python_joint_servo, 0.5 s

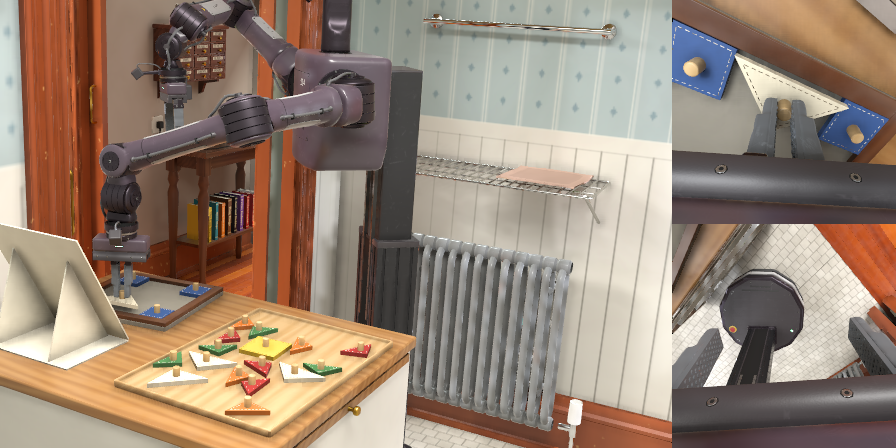R joints -41 141 60 114 -77 38 154, 423 -161 338, -4 3 -100, 10 -99 -4, 110. L joints 86 33 -110 68 -68 5 21, 569 244 55, 0 0 -100, 97 -26 0, 11. Torso joints 785. Base. Camera 631 2052 682, -27 -93 -25, -96 27 5
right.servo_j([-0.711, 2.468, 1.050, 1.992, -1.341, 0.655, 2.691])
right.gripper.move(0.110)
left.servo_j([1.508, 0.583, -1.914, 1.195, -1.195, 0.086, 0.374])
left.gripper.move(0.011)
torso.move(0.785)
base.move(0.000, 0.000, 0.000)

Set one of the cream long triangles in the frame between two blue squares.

left.servo_j([1.475, 0.571, -1.920, 1.167, -1.165, 0.078, 0.363])
left.gripper.move(0.000)
